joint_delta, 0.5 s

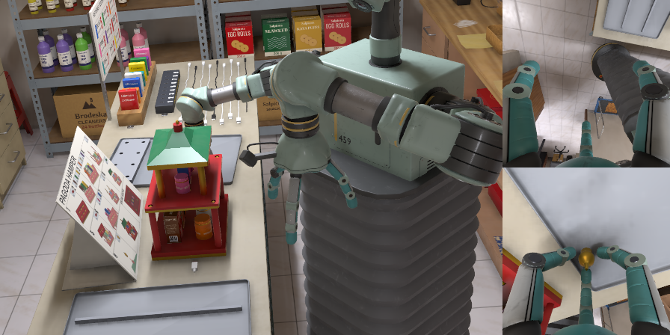R joints 126 130 -127 73 -136 91 -62, 40 -729 34, 0 0 -100, -98 20 0, 37, tips 0 -27 146, 23 14 146, -23 13 146. L joints 116 37 -85 106 -111 130 -63, 423 162 464, 0 0 -100, 0 -100 0, 142, tips 0 82 147, 71 -41 147, -71 -41 147. Torso joints 504. Base. Camera 1120 918 1124, -54 -69 -49, -76 65 -8

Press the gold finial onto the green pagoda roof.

R500500500500500500500487t500506501i494497500m507497500 B500500500
